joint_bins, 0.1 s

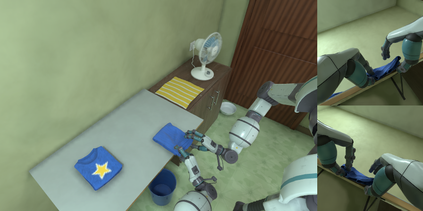R joints 42 51 -102 106 -87 -86 130, 493 -165 9, 93 16 -33, 33 4 94, 58, tips 22 28 153, 30 104 154, 6 108 154. L joints 56 29 -118 100 -79 -88 124, 500 -58 8, 87 -37 -33, -30 12 -95, 25, tips 21 -39 154, 30 -63 155, 6 -106 155. Torso joints 556. Camera 267 518 970, 40 -61 -69, -84 -54 0

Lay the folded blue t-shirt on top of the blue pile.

128 128 128 129 128 128 127 121 128 128 128 128 128 128 128 128 128 128 128 128 129 128 128 128 19 128 127 128 128 128 128 128 128 128 128
